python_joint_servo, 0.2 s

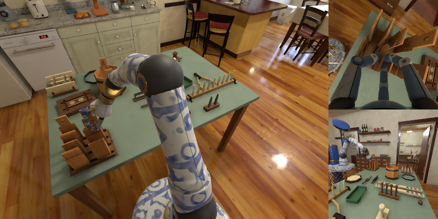R joints 5 29 13 98 39 56 -17, 530 199 182, -1 62 -79, 100 1 -1, 1, tips 0 -13 146, 5 5 145, -4 5 146. Torso joints 505. Base. Camera 12 113 730, 61 -33 -72, -47 -88 0
arm.servo_j([0.083, 0.510, 0.231, 1.708, 0.681, 0.985, -0.289])
arm.gripper.move(0.001)
arm.move_thumb(0.000, -0.013, 0.146)
arm.move_index(0.005, 0.005, 0.145)
arm.move_middle(-0.004, 0.005, 0.146)
torso.move(0.505)
base.move(0.000, 0.000, 0.000)

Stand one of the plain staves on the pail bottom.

arm.servo_j([0.073, 0.409, 0.216, 1.695, 0.680, 1.031, -0.162])
arm.gripper.move(0.035)
arm.move_thumb(0.000, 0.017, 0.126)
arm.move_index(-0.026, -0.015, 0.115)
arm.move_middle(0.027, -0.015, 0.113)
